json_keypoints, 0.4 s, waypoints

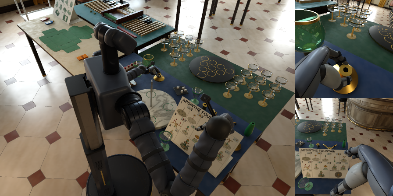R 330 -392 521, -1 50 -87, 100 0 0, 96, tips 15 -12 123, 21 106 124, 4 106 125, -13 107 122, -28 104 102. L 590 513 41, 63 -32 -70, -45 -89 1, 27, tips 15 -25 124, 23 -67 125, 6 -68 125, -10 -40 63, -21 -39 57. Base. Camera -144 -769 1193, 31 64 -70, 91 -42 2
{"right": {"points": [330.7, -452.1, 624.9, 271.9, -392.4, 521.2, 387.9, -391.9, 520.7], "thumb": [15.0, -12.1, 123.0], "index": [21.1, 105.7, 124.2], "middle": [4.0, 106.4, 125.3], "ring": [-12.5, 106.7, 121.6], "little": [-28.1, 104.4, 102.2]}, "left": {"points": [514.4, 551.4, 125.2, 579.8, 491.7, 40.9, 600.9, 533.7, 40.6], "thumb": [15.3, -25.3, 123.9], "index": [23.4, -66.7, 125.2], "middle": [6.3, -68.1, 124.7], "ring": [-9.9, -39.9, 63.2], "little": [-21.0, -39.1, 56.9]}, "base": [0.0, 0.0, 0.000]}

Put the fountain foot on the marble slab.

{"right": {"points": [330.4, -452.6, 625.3, 271.8, -393.3, 521.3, 387.8, -392.7, 521.0], "thumb": [14.9, -12.0, 123.1], "index": [21.1, 105.6, 124.3], "middle": [3.9, 106.3, 125.3], "ring": [-12.6, 106.7, 121.6], "little": [-28.2, 104.3, 102.2]}, "left": {"points": [514.2, 550.6, 127.1, 582.7, 498.5, 41.9, 597.3, 527.6, 42.0], "thumb": [17.4, -50.2, 116.0], "index": [22.4, -53.8, 121.3], "middle": [6.2, -55.1, 120.8], "ring": [-9.7, -40.3, 58.4], "little": [-20.3, -39.1, 53.9]}}
